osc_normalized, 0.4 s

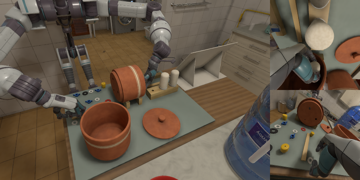R 804 -113 65, 0 1 -100, 28 96 1, 22, tips 24 29 133, 25 88 135, 8 54 93. L 777 293 117, 49 -86 -17, 30 -2 95, 42, tips 21 -27 153, 29 -88 154, 6 -89 154. Base. Camera 1372 -52 656, -68 35 -64, 44 90 2

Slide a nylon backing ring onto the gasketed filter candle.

[0.001, -0.007, -0.084, -0.005, -0.007, 0.007, 0.63, 0.000, 0.000, 0.000, 0.000, 0.000, 0.000, 0.000, 0.000, 0.000, 0.000, 0.000, 0.000, 0.000, 0.000, 0.000, 0.55, 0.000, 0.000, 0.000, 0.000, 0.000, 0.000, 0.000, 0.000, 0.000, 0.000, 0.000, 0.000]
